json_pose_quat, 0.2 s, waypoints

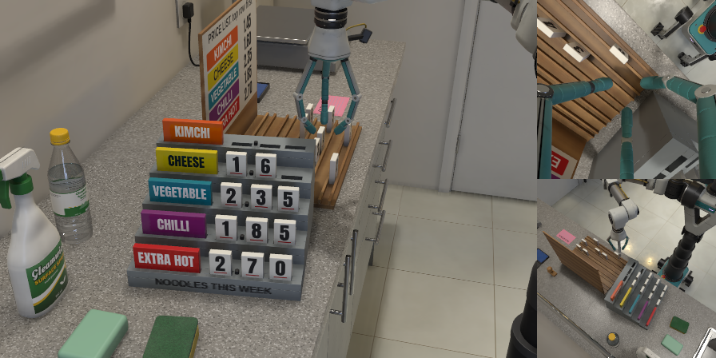R 435 -293 151, 1 0 -100, -22 97 0, 41, tips 0 -27 199, 23 13 199, -23 14 199. Base. Camera 227 921 728, 22 -84 -49, -97 -26 0
{"arm": {"position": [0.435, -0.293, 0.151], "rotation": [0.004, -0.113, 0.994, -0.001], "gripper": 0.041, "thumb": [0.000, -0.027, 0.199], "index": [0.023, 0.013, 0.199], "middle": [-0.023, 0.014, 0.199]}, "base": [0.000, 0.000, 0.000]}

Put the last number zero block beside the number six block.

{"arm": {"position": [0.426, -0.316, 0.125], "rotation": [0.000, -0.207, 0.978, -0.002], "thumb": [0.000, -0.027, 0.200]}}
